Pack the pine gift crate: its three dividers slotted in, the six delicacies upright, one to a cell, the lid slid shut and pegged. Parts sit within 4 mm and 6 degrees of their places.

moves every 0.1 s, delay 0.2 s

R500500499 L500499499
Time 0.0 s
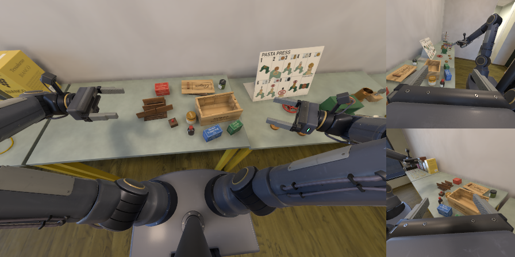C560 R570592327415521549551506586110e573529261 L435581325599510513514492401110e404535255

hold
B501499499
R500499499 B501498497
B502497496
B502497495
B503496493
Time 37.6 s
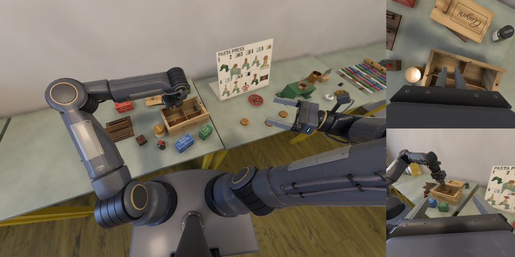C560 R570592327415521549551506586110e573529261 L463630360476594524572500570022e405565311

L435504484499470500500e472492467
L433504484499469500500e474492466
L435503484500470500500e477493467
L435503483500470500500e481494468
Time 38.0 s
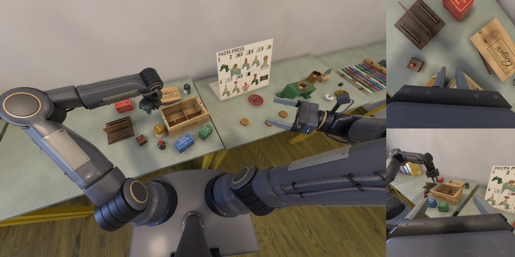C560 R570592327415521549551506586110e573529261 L438632354469594513539500592024e395562300

L435505483500470500500e484496470
L437506484500470500500e486498474
L441509485500472500500e488502480
L450513487500477500500e489505486
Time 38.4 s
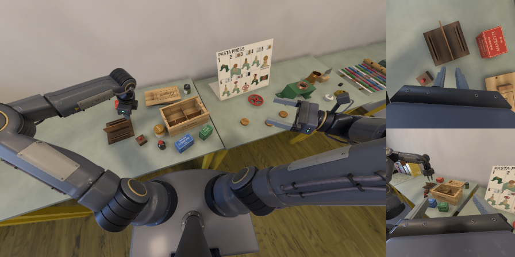C560 R570592327415521549551506586110e573529261 L410634347468595498495500600024e386560285

L468514492500485500500
L484513496500493501500
L495508498500498501500
L500502499
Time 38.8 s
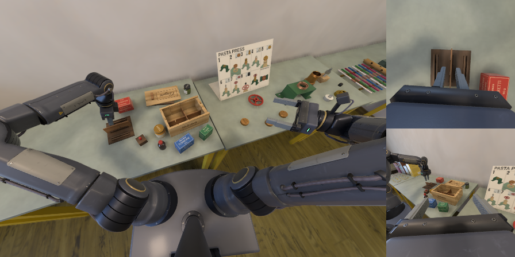C560 R570592327415522549551506586110e573529261 L389639342471595487461500592024e382561279

L500499499500500500500
L500499499
hold
hold
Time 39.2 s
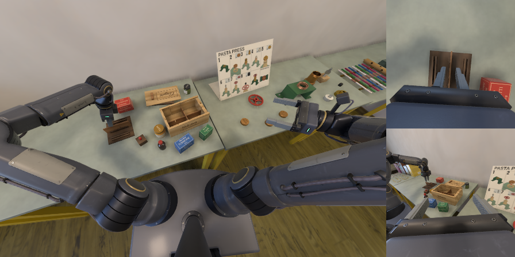C560 R570592327415521549551506586110e573529261 L387641341470595486459500591024e381562279

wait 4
L501499499
hold
hold
hold
L501505499
L501510499
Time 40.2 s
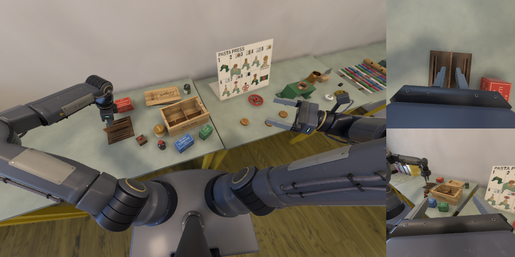C560 R570592327415521549551506586110e573529261 L388641341470595486459501591024e381562279

L500514499
L500516499
L500515499
L500511499
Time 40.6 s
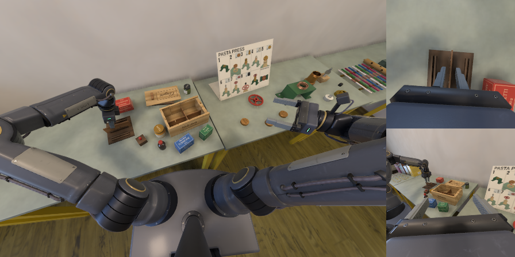C560 R570592327415521549551506586110e573529261 L388647341470595486459501591024e380565281

L500507499
L500504499
hold
hold
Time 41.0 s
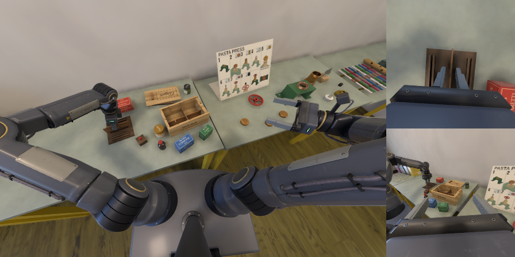C560 R570592327415521549551506586110e573529261 L388651341470595486459501591024e380566281

L500499499500500500476
hold
hold
hold
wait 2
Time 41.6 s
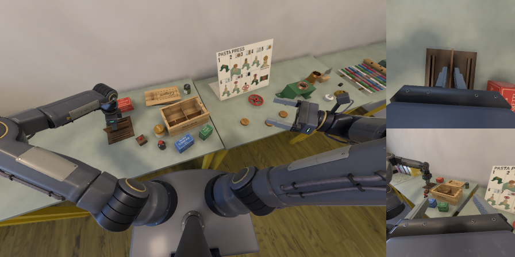C560 R570592327415521549551506586110e573529261 L388651341470595486459501591010e380567282

hold
hold
L501493499
L502484499e502495496
L508473501501504500500e505490494
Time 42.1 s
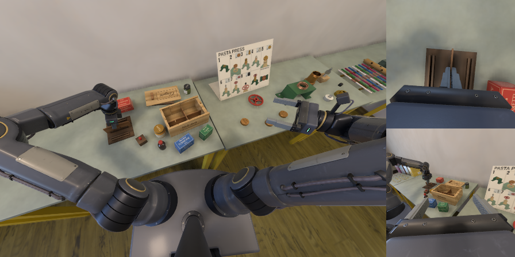C560 R570592327415521549551506586110e573529261 L388651341470595486459501591003e380567281

L516466502500509500500e508485495
L529467505500516500500e511484500
L540474507500522500500e511489506
L548481509500526500500e511494511
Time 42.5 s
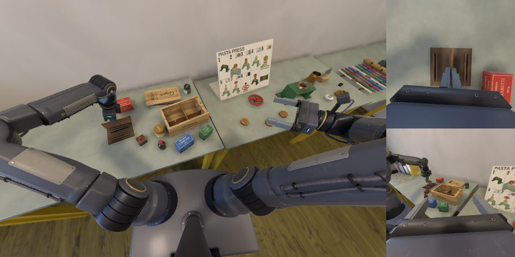C560 R570592327415521549551506586110e573529261 L393639342469595489468500595003e382562279

L548486508500527500500e511497514
L550489509500528500500e511499517
L550491509500528500500e511501519
L551492509500527500500e512503522
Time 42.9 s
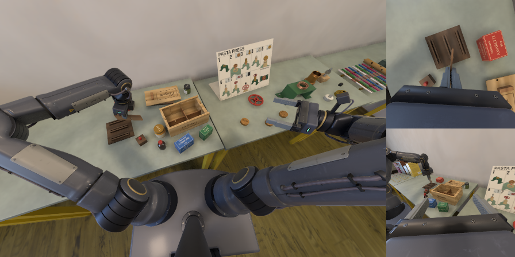C560 R570592327415521549551506586110e573529261 L416631347467594504512500599003e388558285

L552491509500527499500e513504523
L551491509500528499500e514504523
L550491508500528500500e516505523
L552492508501528500500e518506525
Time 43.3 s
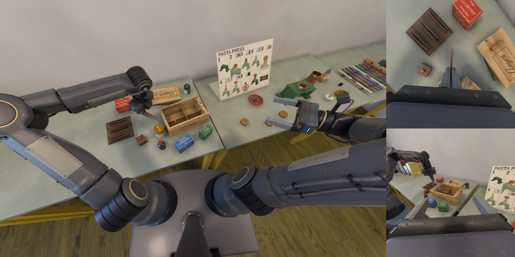C560 R570592327415521549551506586110e573529261 L435628351471595515547501589003e392559293

L553494508501528499500e519507525
L549498508500526499500e520509524
L543503507500523500500e519511523
L528507504500516500500
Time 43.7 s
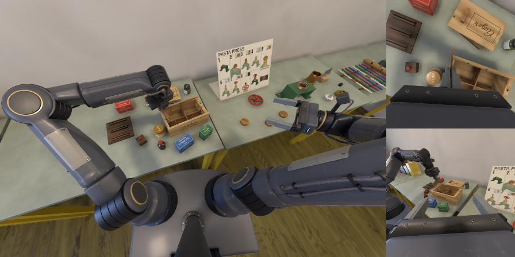C560 R570592327415521549551506586110e573529261 L458625355480594526579500561003e400562303

L515509502500508499500
L505507500500503499500
hold
hold
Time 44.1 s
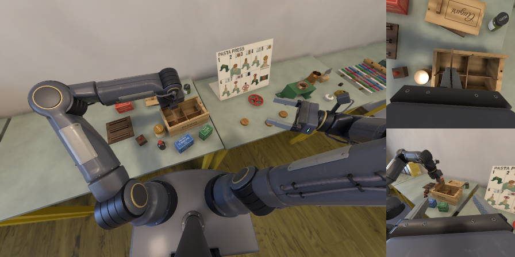C560 R570592327415521549551506586110e573529261 L469628357485595529590500544003e405566311

hold
L499499499
hold
L498499499
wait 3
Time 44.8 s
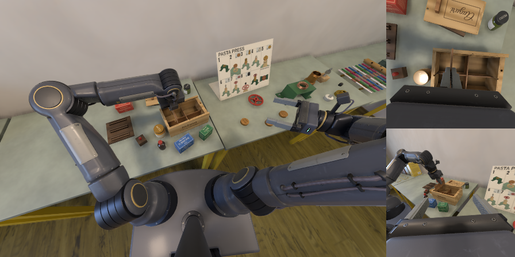C560 R570592327415521549551506586110e573529261 L469628357486595529590500544003e405566311

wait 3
L499502497
L498505496501499500500
L498505497
L499504499
L500502500
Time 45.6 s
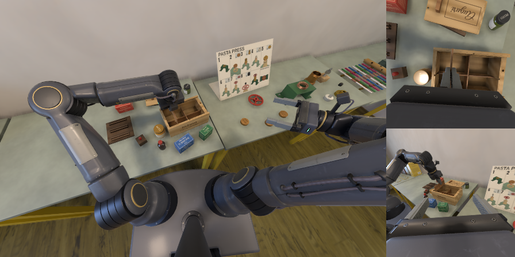C560 R570592327415521549551506586110e573529261 L468630356485594530590500545003e405566311

L501501500
L502501500
L502501500
L502501500
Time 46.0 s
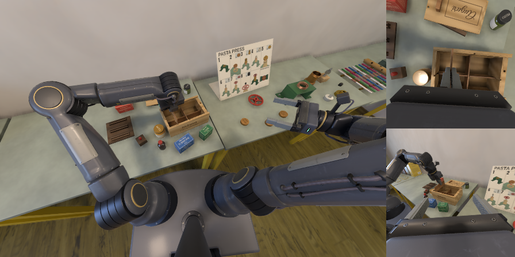C560 R570592327415521549551506586110e573529261 L469630357485594529589500545003e405566311

L501500500
L502500500
hold
L501502500
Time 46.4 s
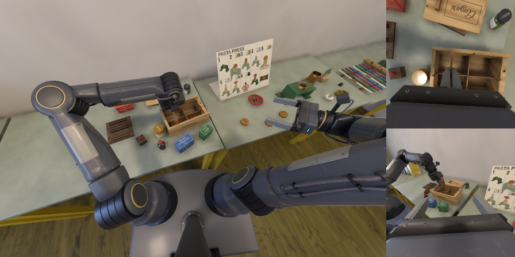C560 R570592327415521549551506586110e573529261 L469631357485594529589500545003e406566312

L500503500
hold
hold
hold
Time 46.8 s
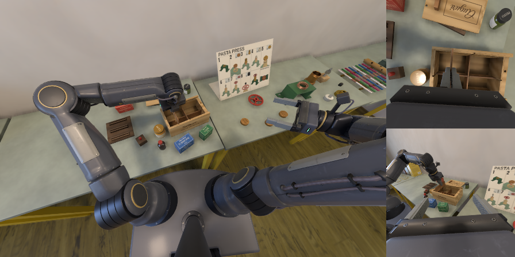C560 R570592327415521549551506586110e573529261 L470632357485594529589500545003e406567312

L499504499
L499509498
L499512498
L499514499
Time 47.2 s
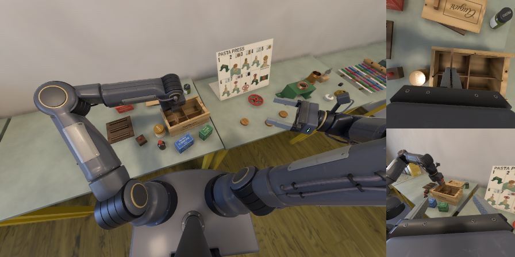C560 R570592327415521549551506586110e573529261 L470633357485594529589500545003e406567312

L499517499e499511506
L500519499
L500520499
L500519499
